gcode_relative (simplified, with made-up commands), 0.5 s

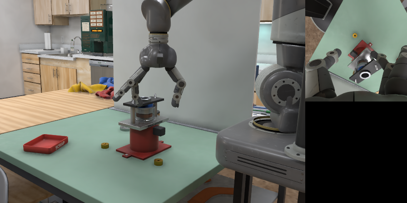R 396 106 208, 0 1 -100, 76 65 1, 89, tips 0 -57 176, 30 125 157, 0 55 178, -30 123 158. Camera -218 831 415, 64 -74 -22, -75 -66 1

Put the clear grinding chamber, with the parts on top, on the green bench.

G91 G1 X75.1 Y-39.8 Z47.5 A-0.1 B0.0 C-26.3 S89.9
